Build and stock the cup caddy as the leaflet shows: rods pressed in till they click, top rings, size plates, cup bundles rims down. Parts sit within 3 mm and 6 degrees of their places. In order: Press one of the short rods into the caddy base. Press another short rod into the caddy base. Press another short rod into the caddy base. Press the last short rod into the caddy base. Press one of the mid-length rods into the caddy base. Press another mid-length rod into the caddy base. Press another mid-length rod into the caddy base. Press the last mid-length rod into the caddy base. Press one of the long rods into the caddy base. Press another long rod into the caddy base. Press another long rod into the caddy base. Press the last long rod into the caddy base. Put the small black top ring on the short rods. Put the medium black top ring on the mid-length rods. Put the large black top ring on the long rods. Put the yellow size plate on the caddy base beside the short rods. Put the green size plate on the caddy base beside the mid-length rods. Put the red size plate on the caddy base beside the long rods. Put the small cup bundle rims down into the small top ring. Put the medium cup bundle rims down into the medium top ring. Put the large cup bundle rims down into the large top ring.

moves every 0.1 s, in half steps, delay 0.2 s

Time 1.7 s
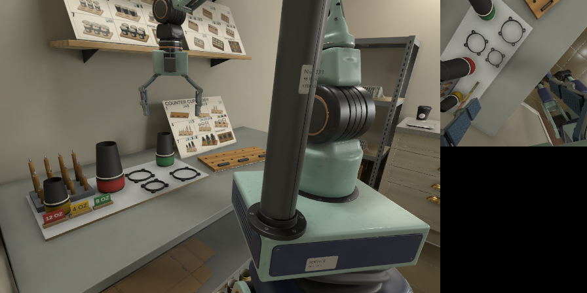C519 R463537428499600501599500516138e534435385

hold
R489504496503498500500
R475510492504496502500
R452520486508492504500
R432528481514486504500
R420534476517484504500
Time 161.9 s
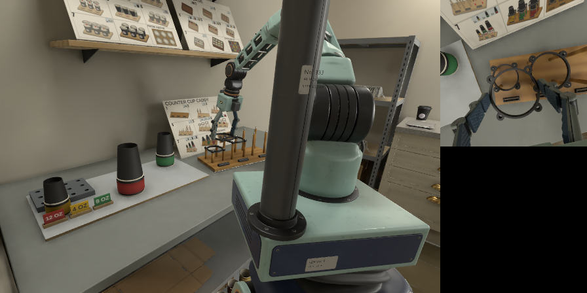C519 R509571511486598516578500563103e556464431

R575482568500506500500
R576488567502506499500
R578492568502506499500
R576500567503506500500
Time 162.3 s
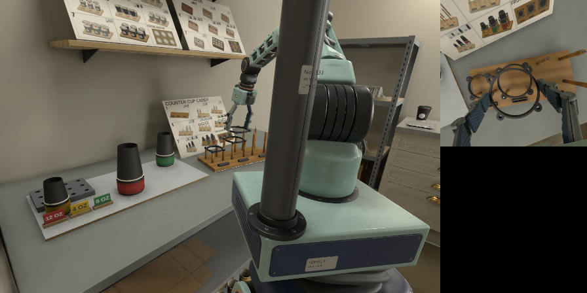C519 R526566526487598516580501560103e561472436

R572506565503506500500
R559510552502506499500
R539510538
R522506523502502499500
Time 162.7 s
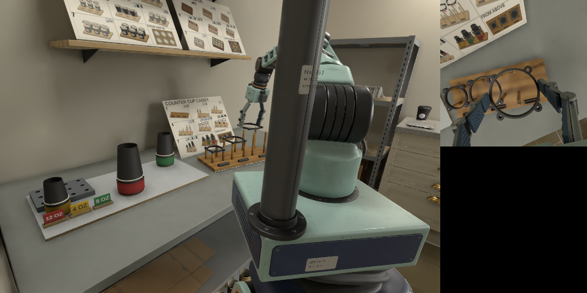C519 R542567540488598517583501556103e563487443

R510502509
hold
hold
hold
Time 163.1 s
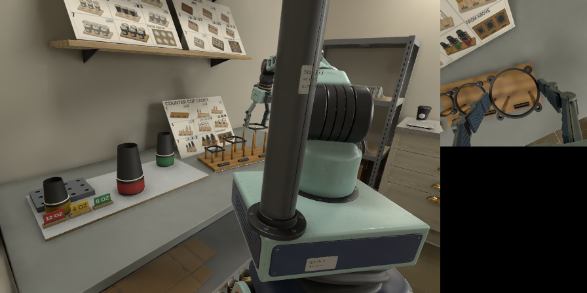C519 R546568544488598518584500555103e562491444

R500510500
R500518500499500498500
R500522500
R499520498
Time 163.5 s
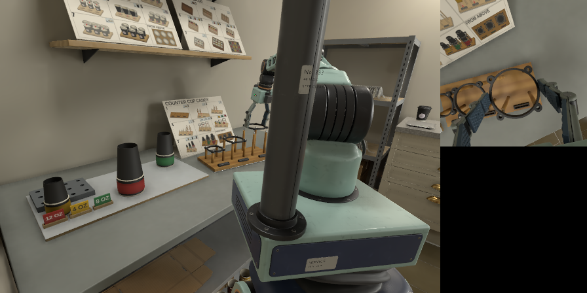C519 R546569544489598518584500555103e562492445

R499516498
R500514500
R501510502
hold
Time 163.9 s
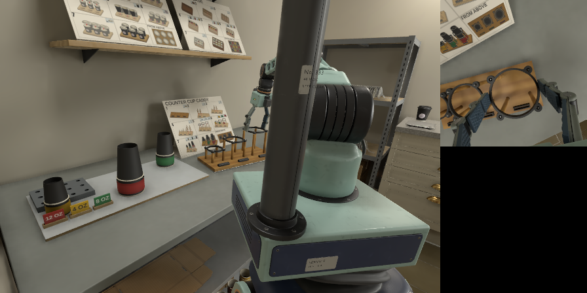C519 R546573544489598517584500555103e562493445

hold
R500504500500500500516
hold
hold
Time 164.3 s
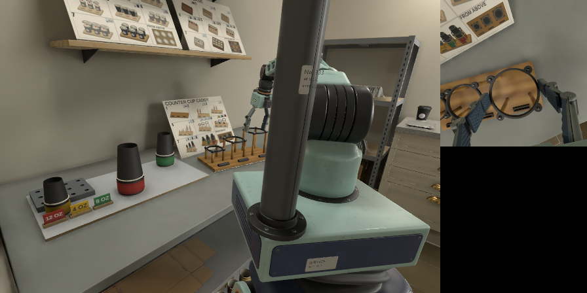C519 R546574544489598517584500555105e562494445

hold
R497496497
R494486484500496500500
R487476466500490500500
